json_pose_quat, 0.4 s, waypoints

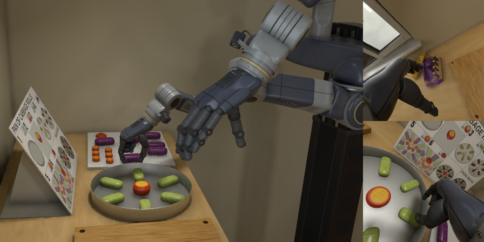R 505 -258 80, 0 0 -100, 98 -20 0, 23, tips 14 21 124, 15 73 125, 7 44 74, -10 41 66, -22 39 59. L 580 379 387, 0 0 -100, -100 0 0, 96, tips 15 12 123, 21 -106 124, 4 -106 125, -13 -107 122, -28 -104 102. Base. Camera 945 1009 675, -41 -85 -32, -91 42 5
{"right": {"position": [0.505, -0.258, 0.080], "rotation": [0.000, 0.774, 0.634, -0.001], "gripper": 0.023, "thumb": [0.014, 0.021, 0.124], "index": [0.015, 0.073, 0.125], "middle": [0.007, 0.044, 0.074], "ring": [-0.010, 0.041, 0.066], "little": [-0.022, 0.039, 0.059]}, "left": {"position": [0.580, 0.379, 0.387], "rotation": [0.001, 0.707, -0.707, -0.001], "gripper": 0.096, "thumb": [0.015, 0.012, 0.123], "index": [0.021, -0.106, 0.124], "middle": [0.004, -0.106, 0.125], "ring": [-0.013, -0.107, 0.122], "little": [-0.028, -0.104, 0.102]}, "base": [0.000, 0.000, 0.000]}

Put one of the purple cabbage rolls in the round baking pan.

{"right": {"position": [0.434, -0.349, 0.072], "rotation": [0.004, 0.579, 0.815, -0.002], "gripper": 0.022, "thumb": [0.015, 0.021, 0.124], "index": [0.015, 0.072, 0.125], "ring": [-0.010, 0.040, 0.066], "little": [-0.021, 0.039, 0.059]}}
